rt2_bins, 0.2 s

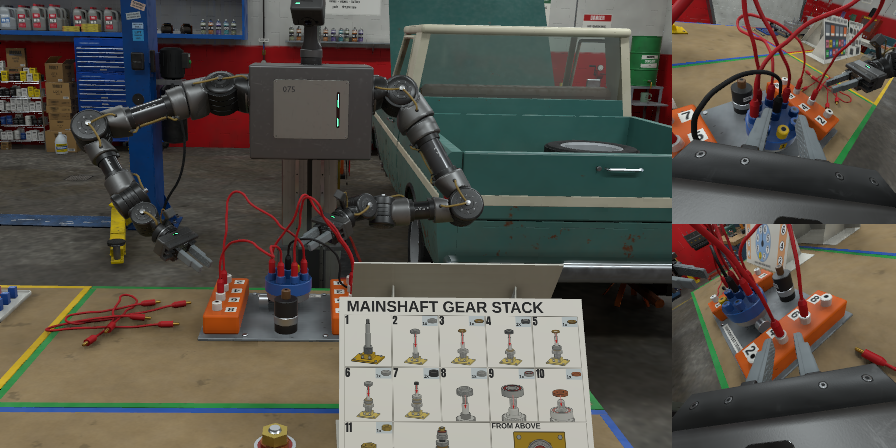R 424 -279 122, 46 77 -45, 84 -55 -7, 28. L 390 -11 169, 62 -72 -32, -76 -65 0, 34. Base. Camera 2130 -23 697, -96 5 -26, 4 100 2

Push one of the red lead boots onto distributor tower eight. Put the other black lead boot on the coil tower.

0 136 120 127 137 163 115 176 109 147 142 128 128 94 176 128 128 128
